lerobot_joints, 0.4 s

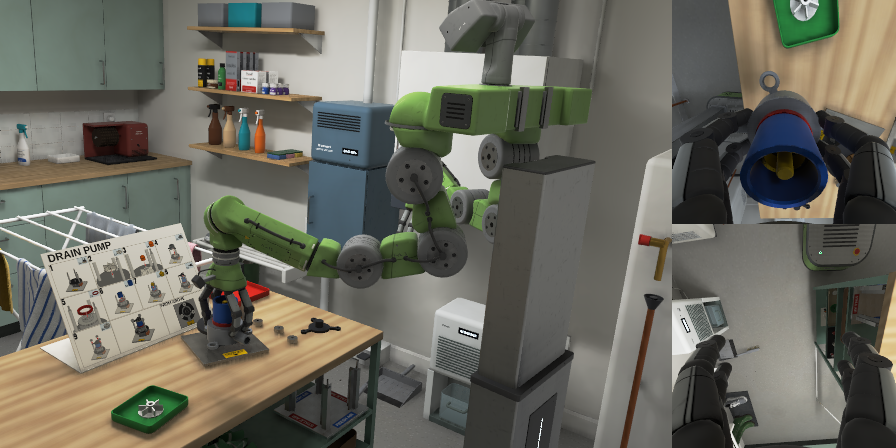R joints 27 -13 92 33 121 146 4, 465 -393 210, 0 0 -100, 0 100 0, 126, tips 18 -74 147, 18 74 147, -18 74 147, -18 -74 147. L joints 34 -24 87 48 125 142 -86, 410 418 163, 0 0 -100, 100 6 0, 66, tips 18 41 146, 18 -41 146, -18 -40 146, -18 40 146. Torso joints 837. Base. Camera -619 1205 759, 65 -72 -26, -73 -68 5
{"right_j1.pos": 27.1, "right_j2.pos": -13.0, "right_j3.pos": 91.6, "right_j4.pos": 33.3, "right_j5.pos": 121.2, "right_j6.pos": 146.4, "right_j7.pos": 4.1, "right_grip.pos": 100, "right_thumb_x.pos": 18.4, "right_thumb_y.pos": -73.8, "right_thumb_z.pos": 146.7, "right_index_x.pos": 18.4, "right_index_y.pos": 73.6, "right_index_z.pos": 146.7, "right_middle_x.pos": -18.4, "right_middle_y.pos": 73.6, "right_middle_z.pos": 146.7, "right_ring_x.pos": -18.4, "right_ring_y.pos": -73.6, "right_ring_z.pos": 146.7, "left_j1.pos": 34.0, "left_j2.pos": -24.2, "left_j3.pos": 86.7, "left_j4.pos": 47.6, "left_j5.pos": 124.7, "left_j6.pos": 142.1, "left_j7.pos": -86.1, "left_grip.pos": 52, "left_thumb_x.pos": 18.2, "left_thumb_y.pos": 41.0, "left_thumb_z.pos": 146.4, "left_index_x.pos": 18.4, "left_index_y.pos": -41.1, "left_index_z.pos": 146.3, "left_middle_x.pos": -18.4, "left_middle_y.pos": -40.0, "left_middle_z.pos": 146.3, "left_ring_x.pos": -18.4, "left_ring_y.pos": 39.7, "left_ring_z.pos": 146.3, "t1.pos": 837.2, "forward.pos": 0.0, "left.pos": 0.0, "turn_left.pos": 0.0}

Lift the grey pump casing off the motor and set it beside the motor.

{"right_j1.pos": 27.1, "right_j2.pos": -13.0, "right_j3.pos": 91.6, "right_j4.pos": 33.4, "right_j5.pos": 121.2, "right_j6.pos": 146.4, "right_j7.pos": 4.1, "right_grip.pos": 100, "right_thumb_x.pos": 18.4, "right_thumb_y.pos": -73.8, "right_thumb_z.pos": 146.7, "right_index_x.pos": 18.4, "right_index_y.pos": 73.6, "right_index_z.pos": 146.7, "right_middle_x.pos": -18.4, "right_middle_y.pos": 73.6, "right_middle_z.pos": 146.7, "right_ring_x.pos": -18.4, "right_ring_y.pos": -73.6, "right_ring_z.pos": 146.7, "left_j1.pos": 36.6, "left_j2.pos": -22.5, "left_j3.pos": 70.7, "left_j4.pos": 54.4, "left_j5.pos": 133.9, "left_j6.pos": 128.9, "left_j7.pos": -73.4, "left_grip.pos": 41, "left_thumb_x.pos": 18.1, "left_thumb_y.pos": 25.4, "left_thumb_z.pos": 144.4, "left_index_x.pos": 18.4, "left_index_y.pos": -18.7, "left_index_z.pos": 142.6, "left_middle_x.pos": -18.4, "left_middle_y.pos": -18.7, "left_middle_z.pos": 142.7, "left_ring_x.pos": -18.4, "left_ring_y.pos": 18.4, "left_ring_z.pos": 142.6, "t1.pos": 837.2, "forward.pos": 0.1, "left.pos": -0.1, "turn_left.pos": 0.0}
